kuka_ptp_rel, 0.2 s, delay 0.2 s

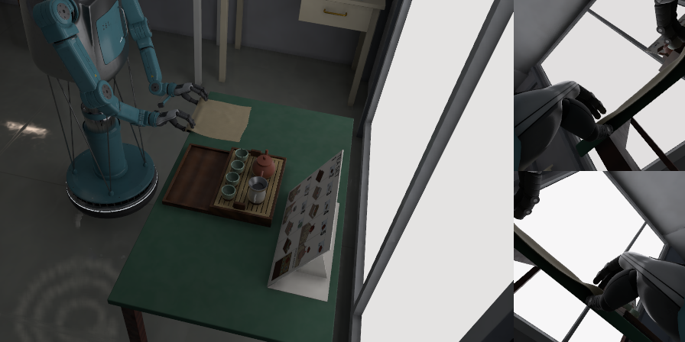R joints 31 12 -97 54 -73 -82 138, 477 -104 7, 87 -1 -50, 50 -1 87, 24, tips 15 27 125, 21 66 125, 4 64 125. L joints 18 9 -67 52 -101 -67 138, 477 94 5, 87 -1 -50, -50 0 -87, 23, tips 16 -26 125, 21 -64 126, 5 -64 126. Torso joints 353. Base. Camera 962 -1547 1280, -9 70 -71, 98 20 8

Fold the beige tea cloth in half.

R: PTP_REL {A1 -0.15, A2 0.13, A3 -0.02, A4 0.36, A5 -0.07, A6 -0.20, A7 -0.21}
R: GRIP(7.7)
R: SET_thumb({thumb_x 0.1, thumb_y 3.7, thumb_z 0.0})
R: SET_index({index_x 0.0, index_y -3.0, index_z 0.0})
R: SET_middle({middle_x 0.0, middle_y -3.1, middle_z 0.1})
L: PTP_REL {A1 -0.29, A2 0.28, A3 0.03, A4 0.76, A5 0.06, A6 -0.03, A7 -0.43}
L: GRIP(6.8)
L: SET_thumb({thumb_x 0.0, thumb_y -3.0, thumb_z 0.0})
L: SET_index({index_x 0.0, index_y 3.7, index_z 0.1})
L: SET_middle({middle_x 0.0, middle_y 3.8, middle_z 0.1})
